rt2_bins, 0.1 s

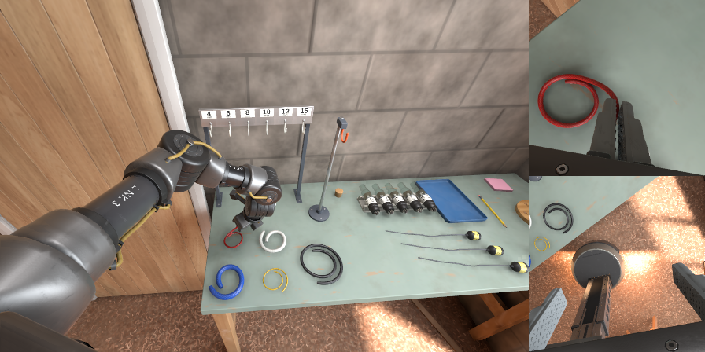R 487 -313 1501, 0 0 -100, 0 -100 0, 110. L 606 250 903, 25 36 -90, 83 -55 1, 5. Base. Head 18 41. Camera 131 25 1593, 72 23 -66, 30 -95 0

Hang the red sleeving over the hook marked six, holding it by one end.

0 128 128 128 128 128 128 0 129 128 146 129 127 118 241 128 128 128 128 128
